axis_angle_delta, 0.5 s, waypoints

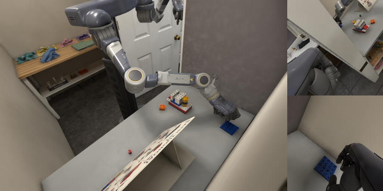R 717 -164 60, 18 0 -98, 97 -19 17, 17, tips 17 25 106, 17 70 107, 6 44 74, -10 41 66, -21 39 59. L 282 301 349, 1 0 -100, -77 64 0, 0, tips 21 -44 80, 17 -48 125, 6 -43 75, -10 -41 66, -23 -38 59. Base. Camera 649 -700 651, -45 58 -67, 85 51 -13

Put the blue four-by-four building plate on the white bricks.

right position: 1.9 -0.3 -2.8; rotation: -0.15 -0.11 -0.98 12.1; gripper: 1.7; thumb: 0.0 0.0 0.0; index: 0.0 0.0 0.0; middle: 0.0 0.0 0.0; ring: 0.0 0.0 -0.1; little: 0.0 0.0 0.0
left position: 0.0 0.0 0.0; rotation: -1.00 -0.03 -0.07 0.1; thumb: 0.1 -0.1 0.0; index: 0.0 0.0 0.0; middle: 0.0 0.0 0.0; ring: 0.0 0.0 0.0; little: 0.0 0.0 0.0
base: 0.0 0.0 0.0
